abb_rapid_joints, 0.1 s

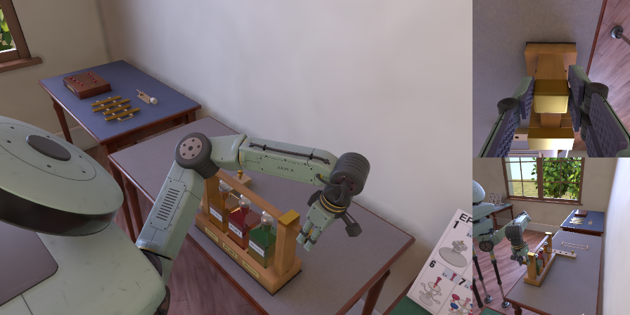R joints -29 122 79 97 -118 -110 -160, 640 -155 1011, 1 26 -97, -100 4 0, 35. Torso joints 577. Base. Camera 73 -469 1692, 57 59 -57, 72 -70 -1
MoveAbsJ [-28.6,122.4,79.1,96.8,-118.5,-109.8,-159.7], vmax, fine, tool0;
g_MoveTo 35.4;
Set_torso [577.4];
Set_base [0.0,0.0,0.0];

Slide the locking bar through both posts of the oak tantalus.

MoveAbsJ [-29.5,122.1,78.7,97.3,-118.4,-109.8,-159.4], vmax, fine, tool0;
g_MoveTo 22.7;
Set_base [0.1,0.1,0.0];
